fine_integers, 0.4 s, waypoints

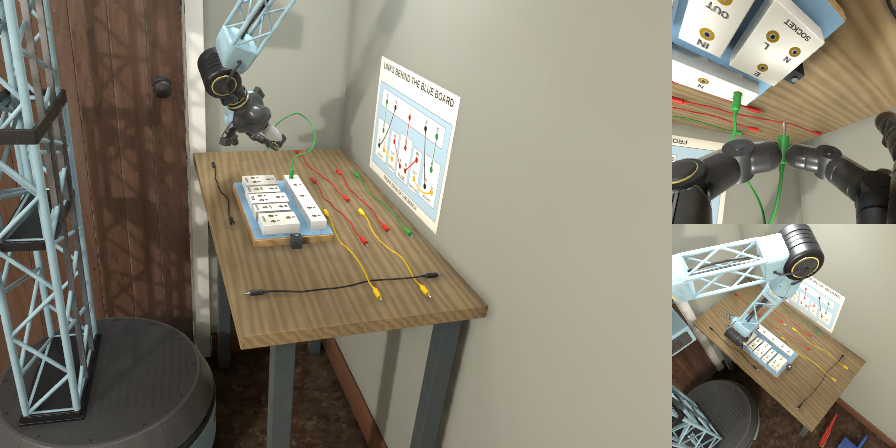R 452 61 139, 45 50 -74, -67 74 9, 2, tips 0 -14 159, 30 95 176, 0 11 161, -30 105 172. Camera 265 -1342 616, 24 86 -44, 97 -23 8
45220,6068,13873,-8454,23001,4413,240,0,-1428,15880,3034,9482,17617,0,1143,16057,-3034,10532,17204

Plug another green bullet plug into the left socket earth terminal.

45003,3455,8273,-8883,21454,3882,0,0,139,14843,3034,9416,17560,0,-1257,14363,-3034,10710,17116
